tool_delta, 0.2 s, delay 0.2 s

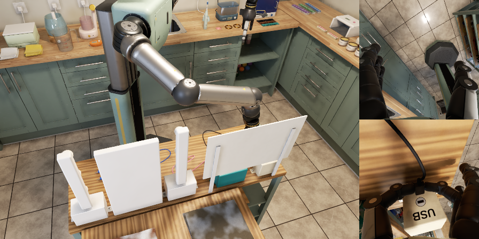R 363 960 790, 24 96 -17, 94 -18 28, 12, tips 0 -15 128, 23 76 145, 0 15 131, -23 77 146. L 400 719 1490, 0 100 0, -30 0 -95, 126, tips 0 76 145, 23 -74 147, 0 -74 147, -23 -74 147. Base. Camera 994, 1 70 72, 100 -1 0

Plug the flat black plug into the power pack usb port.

R486499501496496496488t500507496i500500500m500489495r500500500 L500500500500500500500 B500500500
